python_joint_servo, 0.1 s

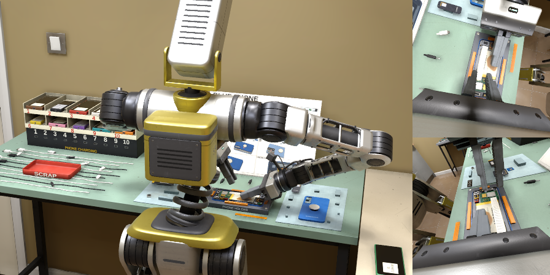R joints 48 70 -95 118 -41 28 -102, 276 -112 38, -1 88 -47, 100 1 0, 0. L joints 65 25 -88 117 -114 62 -1, 311 -61 76, -1 -50 -86, -100 3 -1, 20. Torso joints 418. Base. Camera -1453 -405 871, 91 22 -34, 24 -97 1
right.servo_j([0.845, 1.223, -1.656, 2.057, -0.715, 0.485, -1.778])
right.gripper.move(0.000)
left.servo_j([1.127, 0.441, -1.541, 2.044, -1.998, 1.082, -0.015])
left.gripper.move(0.020)
torso.move(0.418)
base.move(0.000, 0.000, 0.000)

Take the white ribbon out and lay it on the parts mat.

right.servo_j([0.859, 1.209, -1.690, 2.039, -0.764, 0.468, -1.738])
left.servo_j([1.110, 0.437, -1.553, 2.018, -2.004, 1.064, -0.037])
torso.move(0.417)
